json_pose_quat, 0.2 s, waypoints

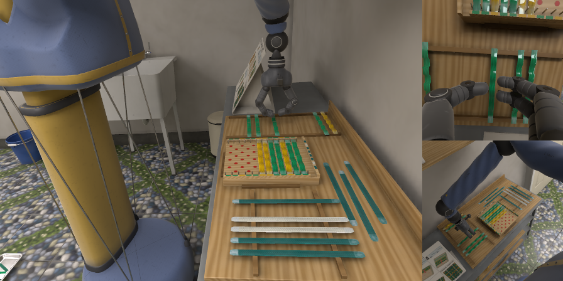R 649 217 68, 2 -12 -99, -97 -25 1, 14, tips 0 -19 159, 15 17 160, -15 18 161. Base. Camera 797 -789 499, -34 82 -46, 94 34 -9
{"arm": {"position": [0.649, 0.217, 0.068], "rotation": [0.039, 0.788, -0.613, 0.045], "gripper": 0.014, "thumb": [0.000, -0.019, 0.159], "index": [0.015, 0.017, 0.160], "middle": [-0.015, 0.018, 0.161]}, "base": [0.000, 0.000, 0.000]}

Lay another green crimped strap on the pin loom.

{"arm": {"position": [0.649, 0.219, 0.054], "gripper": 0.015, "thumb": [0.000, -0.020, 0.158], "index": [0.015, 0.017, 0.161], "middle": [-0.015, 0.017, 0.161]}}
